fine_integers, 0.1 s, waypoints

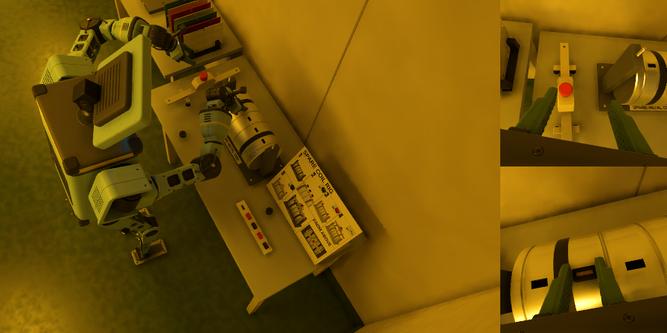R 628 25 222, 64 0 -77, 1 -100 0, 29. L 502 289 330, 63 -12 -77, -18 -98 0, 65. Base. Camera 3 -855 1826, 28 34 -90, 87 -48 9
62762,2523,22205,29553,114,10618,2893,50222,28918,32961,28864,-2704,10468,6453,0,0,0

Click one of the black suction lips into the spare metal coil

62827,2462,22260,29576,143,10532,3922,50198,28861,32866,28871,-2702,10454,6453,-16,19,3
